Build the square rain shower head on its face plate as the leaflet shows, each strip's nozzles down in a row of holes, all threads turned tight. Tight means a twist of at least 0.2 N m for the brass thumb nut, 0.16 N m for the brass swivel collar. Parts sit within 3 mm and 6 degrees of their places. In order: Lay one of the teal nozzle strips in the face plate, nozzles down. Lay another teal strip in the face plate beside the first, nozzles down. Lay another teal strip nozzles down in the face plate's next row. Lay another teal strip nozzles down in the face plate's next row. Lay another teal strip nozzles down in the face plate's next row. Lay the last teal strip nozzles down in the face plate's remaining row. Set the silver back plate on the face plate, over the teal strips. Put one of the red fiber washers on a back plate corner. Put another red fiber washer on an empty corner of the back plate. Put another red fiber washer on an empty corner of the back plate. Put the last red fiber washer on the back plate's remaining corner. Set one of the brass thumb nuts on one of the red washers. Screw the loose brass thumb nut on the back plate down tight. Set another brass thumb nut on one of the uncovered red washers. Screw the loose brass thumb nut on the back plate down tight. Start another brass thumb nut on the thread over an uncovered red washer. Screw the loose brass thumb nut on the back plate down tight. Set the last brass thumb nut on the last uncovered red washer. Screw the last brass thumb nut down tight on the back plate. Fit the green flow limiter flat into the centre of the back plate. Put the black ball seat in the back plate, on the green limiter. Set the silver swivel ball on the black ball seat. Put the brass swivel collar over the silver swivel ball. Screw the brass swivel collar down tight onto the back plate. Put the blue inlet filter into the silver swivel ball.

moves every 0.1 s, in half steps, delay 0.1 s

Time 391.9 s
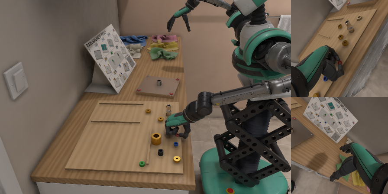C529 R546594628501600500400501510096t515488623i521606624m504606625r487607622l472604602e639576664 L525652446500600500583500444005t518468606i518440608m507456571r490460563l479461557e617570410

Lm500500497r500500497l500500498
L500500500
L500490504m500500497r500499497l500500498
L497474512
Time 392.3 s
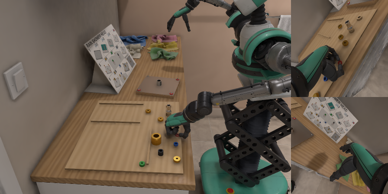C529 R546594627501600500400501510096t515488623i521606624m504606625r487607622l472604602e639576664 L525652446500600500583500444004t518468606i518440608m507456568r490460560l479461555e617570410

L494458529
L490448548m500499498r500499499l500499499
L486440566
L482436576
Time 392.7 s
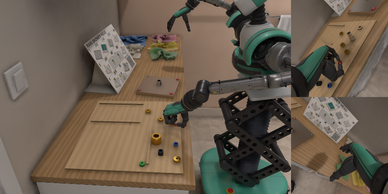C529 R546594628501600500400501510096t515488623i521606624m504606625r487607622l472604602e639576664 L523641456500600500583500444005t518468606i518440608m507455564r490459558l478459553e616570410

L482436580
L482436585500500500500
L481440586
L480444588
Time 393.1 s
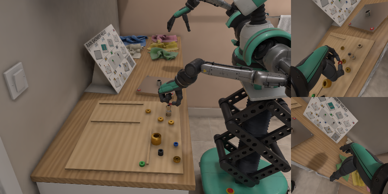C529 R546594627501600500400501510096t515488623i521606624m504606625r487607622l472604602e639576664 L519629472500600500583500444005t518468606i519440608m507455564r490459558l478459553e610577410

L479448590
L479454593e392582552
L479460597
L479466602
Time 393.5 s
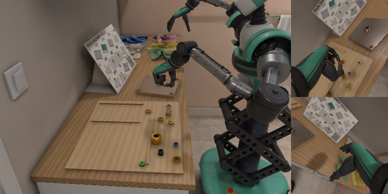C529 R546594627501600500400501510096t515488623i521606624m504606625r487607622l472604602e639576664 L514617495501600501583500444005t518468606i519440608m507455564r490459558l478459553e583600420

L479476602499500502500
L480484603
L479494604
L478502603
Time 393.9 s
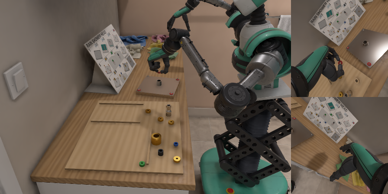C529 R546594627501600500400501510096t515488623i521606624m504606625r487607622l472604602e639576665 L509613514500600500583500444005t518468606i519440608m507455564r490459558l478459553e568605433

L479514602
L479522602
L478530599
L479538597
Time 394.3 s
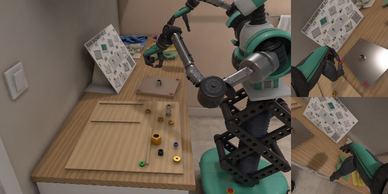C529 R546594628501600500400501510096t515488623i521606624m504606625r487607622l472604602e639576665 L504618539501600499583499444005t518468606i519440608m507455564r490459558l478459553e554607456

L479546593e480508568
L481552589
L481558586
L480562584
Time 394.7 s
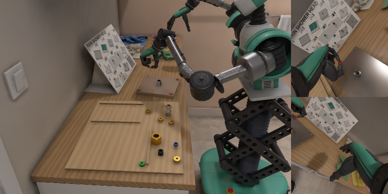C529 R546594628501600500400501510096t515488623i521606624m504606625r487607622l472604602e639576665 L499629559500600499583499444005t518468606i519440608m507455564r490459558l478459553e550609472

L483566579
L485564572
L488552556
L490538536
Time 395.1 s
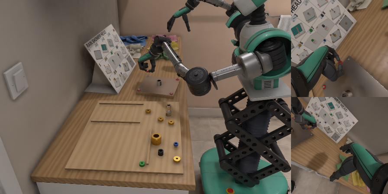C529 R546594628501600500400501510096t515488623i521606624m504606625r487607622l472604602e639576665 L496641575500600499583499444005t518468606i519440608m507455564r490459558l478459553e550611486

L494522517
hold
hold
hold
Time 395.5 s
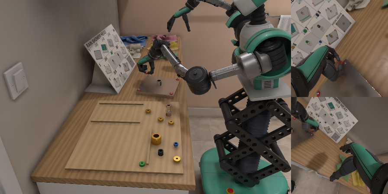C529 R546594627501600500400501510096t515488623i521606624m504606625r487607622l472604602e639576664 L495644577500600500583500444005t518468606i519440608m507455564r490459558l478459553e551612488

hold
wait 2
L502500501
L505502503
L506504506
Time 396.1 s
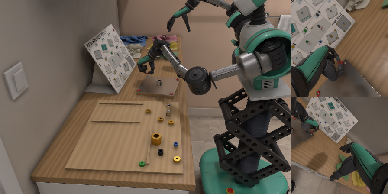C529 R546594628501600500400501510096t515488623i521606624m504606625r487607622l472604602e639576664 L495644578500600500583500444005t518468606i519440608m507455564r490459558l478459553e551612488

L507504509
L506506506
L505508503
L502510501
